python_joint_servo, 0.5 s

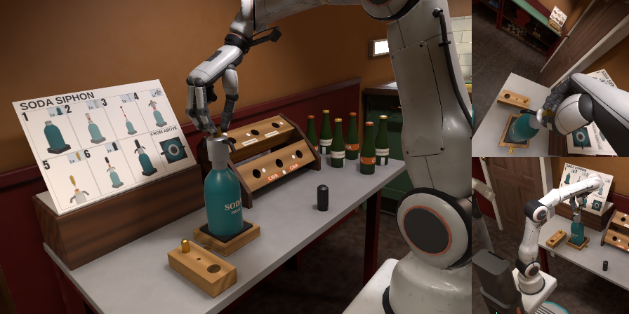R joints 17 11 85 7 102 -125, 580 -14 1080, 1 2 -100, 31 95 2, 14, tips 21 49 176, 34 82 178, 9 85 178, -14 61 79, -31 59 72. Torso joints 412. Base. Camera -41 544 1278, 67 -67 -32, -72 -69 -8
arm.servo_j([0.297, 0.193, 1.481, 0.115, 1.780, -2.176])
arm.gripper.move(0.014)
arm.move_thumb(0.021, 0.049, 0.176)
arm.move_index(0.034, 0.082, 0.178)
arm.move_middle(0.009, 0.085, 0.178)
arm.move_ring(-0.014, 0.061, 0.079)
arm.move_little(-0.031, 0.059, 0.072)
torso.move(0.412)
base.move(0.000, 0.000, 0.000)

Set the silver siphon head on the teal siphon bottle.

arm.servo_j([0.298, 0.194, 1.506, 0.129, 1.753, -2.181])
arm.gripper.move(0.000)
arm.move_thumb(0.022, 0.066, 0.171)
arm.move_index(0.032, 0.074, 0.175)
arm.move_middle(0.009, 0.075, 0.174)
arm.move_ring(-0.014, 0.062, 0.079)
arm.move_little(-0.030, 0.059, 0.072)
